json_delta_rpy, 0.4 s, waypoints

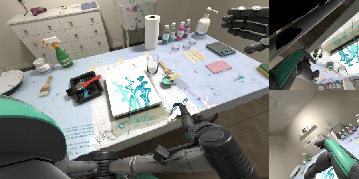R 466 -47 397, -33 94 -9, 92 34 21, 96, tips 15 -12 123, 21 106 124, 4 106 125, -13 107 122, -28 104 102. L 385 0 156, 87 44 -23, 6 37 93, 13, tips 15 -27 124, 15 -67 125, 6 -43 74, -10 -41 66, -21 -39 60. Camera 141 38 508, 57 34 -75, 44 -89 -7

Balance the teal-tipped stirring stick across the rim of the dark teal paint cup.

{"right": {"position": {"x": 0.0, "y": -0.1, "z": 0.2}}, "left": {"position": {"x": 0.9, "y": -0.2, "z": 8.8}, "rotation": {"roll": 0.1, "pitch": -0.1, "yaw": 0.2}, "thumb": {"thumb_x": 0.0, "thumb_y": -0.2, "thumb_z": 0.0}, "index": {"index_x": 0.2, "index_y": -0.4, "index_z": -0.5}, "middle": {"middle_x": -0.1, "middle_y": -0.4, "middle_z": -0.2}, "ring": {"ring_x": 0.0, "ring_y": -0.1, "ring_z": 0.0}, "little": {"little_x": 0.3, "little_y": 0.1, "little_z": 0.0}}}
